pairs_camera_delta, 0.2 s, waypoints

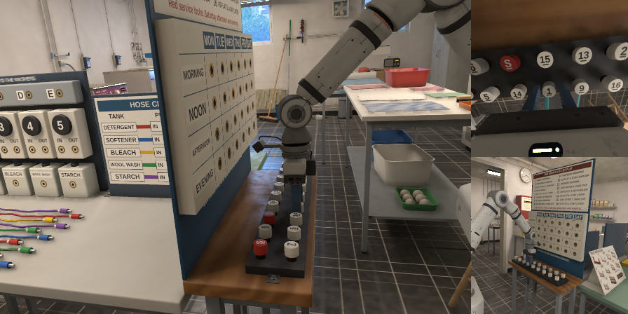R 149 113 817, 8 96 28, 25 -29 92, 37. Camera 1249, -7 -96 -28

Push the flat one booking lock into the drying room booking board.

position x=+0 y=+3 z=+1 rotation rx=+0.0 ry=+0.0 rz=+0.1
